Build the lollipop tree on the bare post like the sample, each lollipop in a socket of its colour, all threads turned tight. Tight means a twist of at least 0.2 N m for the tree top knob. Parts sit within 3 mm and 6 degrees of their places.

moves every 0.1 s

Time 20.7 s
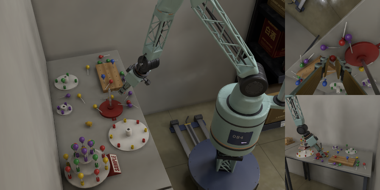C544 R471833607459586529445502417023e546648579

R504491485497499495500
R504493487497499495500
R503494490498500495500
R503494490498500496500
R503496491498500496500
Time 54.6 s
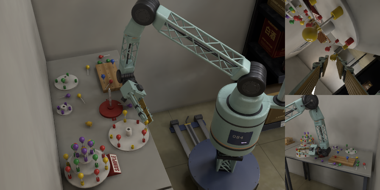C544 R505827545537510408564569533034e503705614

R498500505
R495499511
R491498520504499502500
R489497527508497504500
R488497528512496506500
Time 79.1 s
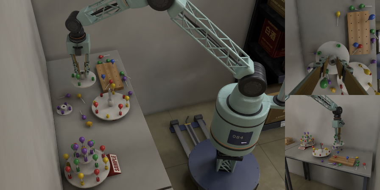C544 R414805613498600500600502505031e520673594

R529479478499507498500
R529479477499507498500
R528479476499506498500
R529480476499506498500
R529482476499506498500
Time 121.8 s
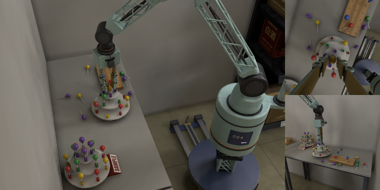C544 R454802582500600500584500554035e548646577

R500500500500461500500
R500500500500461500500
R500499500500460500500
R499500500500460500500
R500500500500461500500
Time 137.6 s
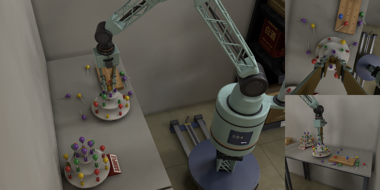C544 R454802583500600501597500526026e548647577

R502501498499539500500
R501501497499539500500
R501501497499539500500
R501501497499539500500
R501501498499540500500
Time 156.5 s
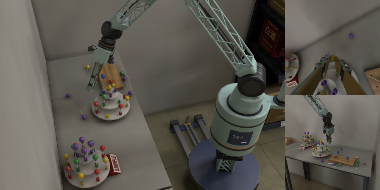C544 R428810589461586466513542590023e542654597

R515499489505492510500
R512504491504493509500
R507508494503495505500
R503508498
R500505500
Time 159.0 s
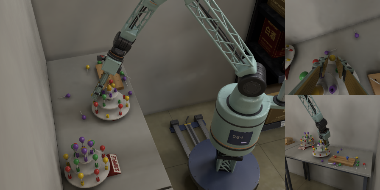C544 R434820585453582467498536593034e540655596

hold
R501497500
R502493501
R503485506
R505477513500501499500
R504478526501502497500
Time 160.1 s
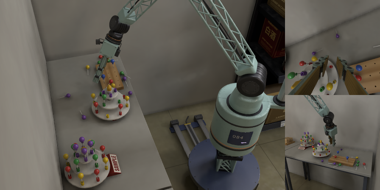C544 R434812614461588475512532594034e545653606

R494507552504509491500
R494508551504509491500
R493510551505509491500
R494510551505509491500
R494511550505509491500
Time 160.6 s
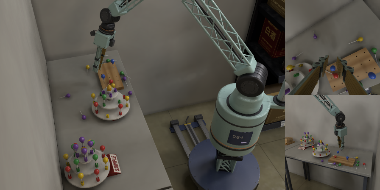C544 R431816642474595485532523592034e538663617

R494512550505509491500
R493513549505509491500
R493514550505509491500
R494516550505508492500
R493517549505508493500
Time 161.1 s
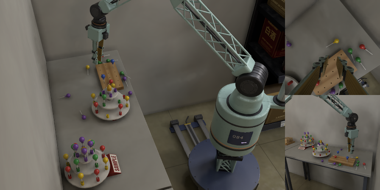C544 R428822670489599494549511587034e528679629

R494519546504507493500
R495521542504506494500
R495521533504504496500
R496518520503503498500
R498515510502502499500
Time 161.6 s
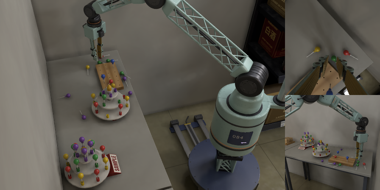C544 R425832690500600498558502581034e519697639

R499511504
R499506501
hold
R500500499501500500500
hold
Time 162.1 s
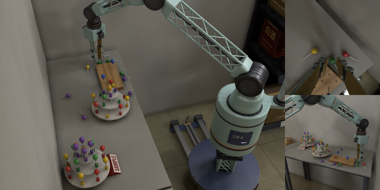C544 R425835691500600500559500581034e518699640

hold
R500509500
R500516500
R499518500
R500512500
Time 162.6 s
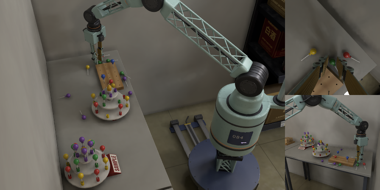C544 R425841691500600500559500581034e516702640

R500508500
R500504500
hold
R500500500
R500500500500501500466
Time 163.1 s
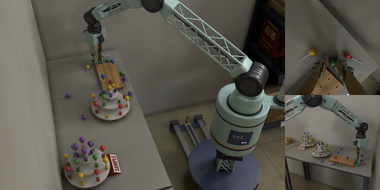C544 R425843691500600500559500581034e516702640

hold
hold
hold
hold
hold
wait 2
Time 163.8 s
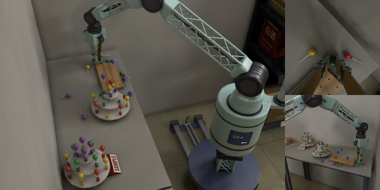C544 R425843691500600500559500581023e516703640

R500494500
R499487499500499501500
R496476493498497503500
R493470485495495506500
R490469474492492509500
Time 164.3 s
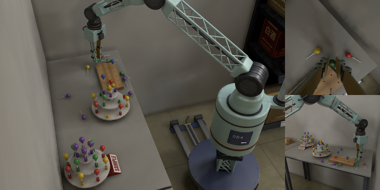C544 R423834687495600497556505583023e519696639

R489473465490490512500
R491478462489490513500
R493480463488489513500
R496482465488489513500
R497484467488489513500
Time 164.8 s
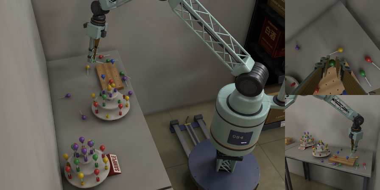C544 R418821668476595478535529589023e528682636

R499485467488489513500
R500486467488488513500
R502487468488488513500
R502487470487489513500
R502487470487489513500
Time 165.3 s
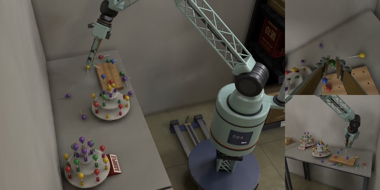C544 R419814650461581455507551586023e534677638

R503487469488488513500
R504488469488488513500
R505489470488488513500
R507489469488488513500
R508490468488488513500
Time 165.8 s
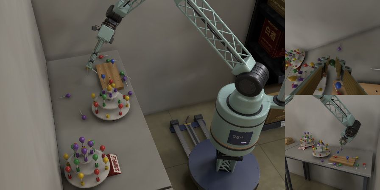C544 R421807634456560433476564573023e534679641

R508490468488488513500
R509490467488488513500
R511490467488488513500
R513490466488488513500
R515492464488488513500
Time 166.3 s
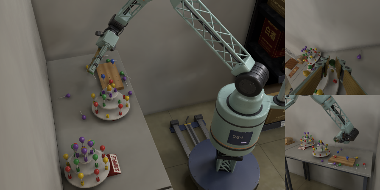C544 R427801616460536416447566553023e530685643

R518492462488488513500
R522494462489488512500
R524497463490489511500
R521501470491491509500
R517505480494493506500
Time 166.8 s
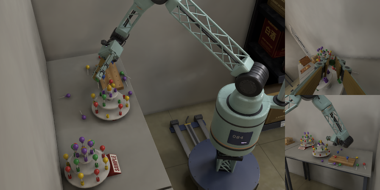C544 R438798597470513405426559532023e523692641

R510507491496495503500
R504507496
R501505499
hold
hold
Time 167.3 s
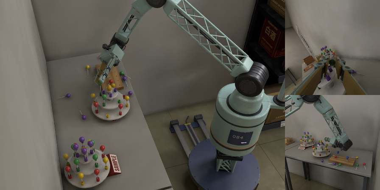C544 R440801594474509404423558526023e521696641

hold
R500504500
R500508501
R500509501
R500509500
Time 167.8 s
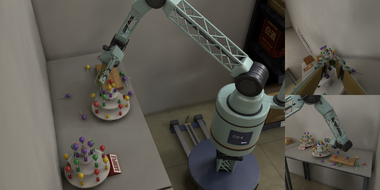C544 R441803594474509404423558526023e520698642

R500509500
R500510500
R500508500
R500506500
R500503500
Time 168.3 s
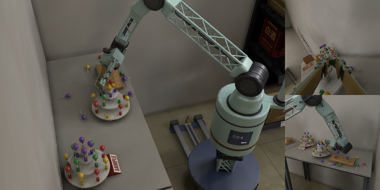C544 R440808594474509404423558526023e518701643

hold
hold
R500501500501500500510
hold
hold
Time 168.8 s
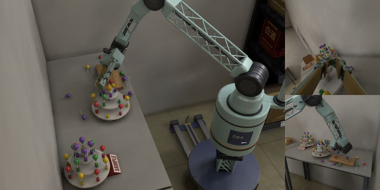C544 R440808594474509404423558526031e518701643

hold
R501500502
R502499507
R500499518501499500500
R495499530504497501500
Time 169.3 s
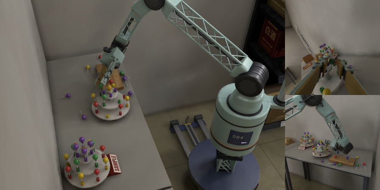C544 R441808598474510404423558527034e519702645

R485501535508495503500
R473504533512493504500
R467508530515491505500
R469509528516491505500
R473509526516492506500
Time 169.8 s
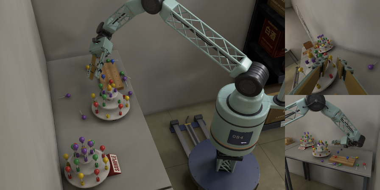C544 R428811616489530405415546525034e516710648

R476510525516493506500
R478511525516493506500
R481511525516493506500
R482511525516493506500
R483510525516492506500
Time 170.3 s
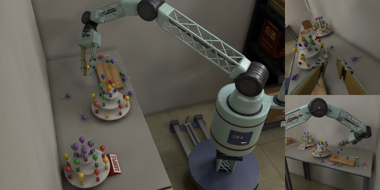C544 R417816631499556417407530521034e510720647

R484512525516492506500
R486512525517491506500
R488512526517491506500
R488512527517491506500
R490512529517491506500
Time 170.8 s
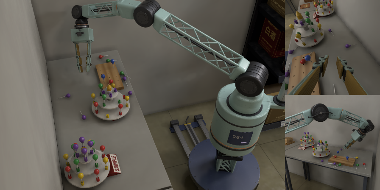C544 R409822645506578438402515510034e505727644

R492513529517491506500
R493514530517491505500
R495514532518491505500
R498515534518491506500
R501515537517491506500
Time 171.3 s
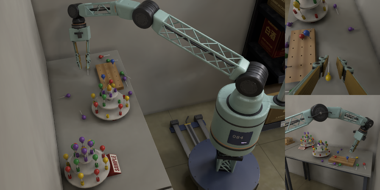C544 R406830663506593464400504496034e504726641

R503514534516492505500
R505512527513494504500
R506509518509496502500
R504507510506498501500
R502504503
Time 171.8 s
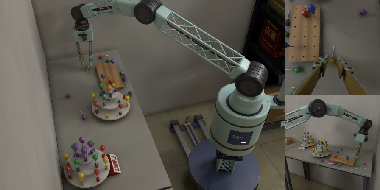C544 R408836676503598481401500486034e507719640

R501501501
hold
hold
hold
R500507500
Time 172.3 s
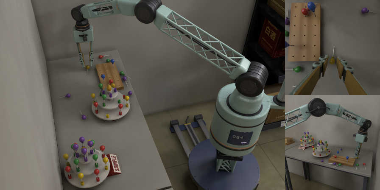C544 R409836676503598482401500486034e507718640

R499513500
R499515500
R500510500
R500506500
R500503500
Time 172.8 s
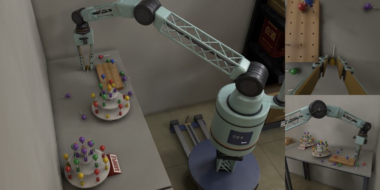C544 R409842676503598482401500486034e506721640

hold
R500500500
R500500500500500500466
hold
hold
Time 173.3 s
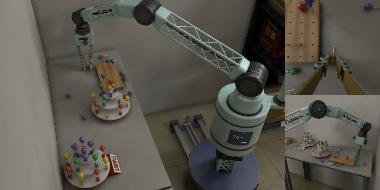C544 R409843676503598482401500486024e506721640

hold
hold
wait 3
R500495500
R499488497501500501500
R497481483504499501500
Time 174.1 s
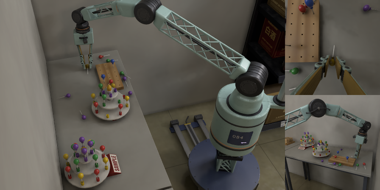C544 R408839675502599483401499486023e507719640

R495478467508498501500
R496475457511498502500
R499472453513498502500
R502471452513498503500
R504472452513498502500
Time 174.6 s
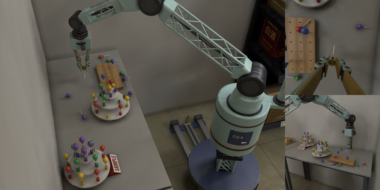C544 R408825651496600504402497483023e511693617

R506471453514497502500
R507471453515497502500
R509472453516498502500
R510473453516498503500
R512474453516497503500
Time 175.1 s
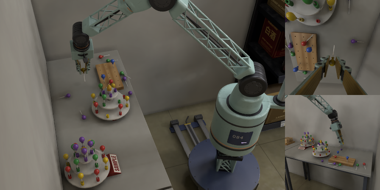C544 R413810625488594532403495476023e522671588

R513475453517497502500
R514477453517498502500
R516478453517498503500
R518479453517498503500
R520481453518498503500
